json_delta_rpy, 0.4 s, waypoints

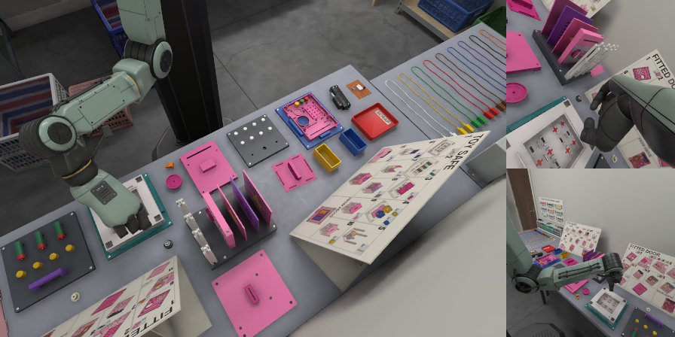R 552 -148 93, 10 -15 -98, 74 67 -2, 9, tips 22 36 128, 24 76 130, 8 52 89, -13 48 79. Base. Camera 803 97 770, -44 10 -89, 19 98 1

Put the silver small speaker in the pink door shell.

{"arm": {"position": {"x": 12.2, "y": 23.0, "z": -7.7}, "rotation": {"roll": -4.3, "pitch": -4.7, "yaw": 27.3}, "thumb": {"thumb_x": 0.1, "thumb_y": -0.2, "thumb_z": 0.0}, "index": {"index_x": 0.0, "index_y": 0.1, "index_z": 0.0}, "middle": {"middle_x": 0.0, "middle_y": 0.0, "middle_z": 0.1}, "ring": {"ring_x": 0.0, "ring_y": 0.0, "ring_z": 0.1}}}
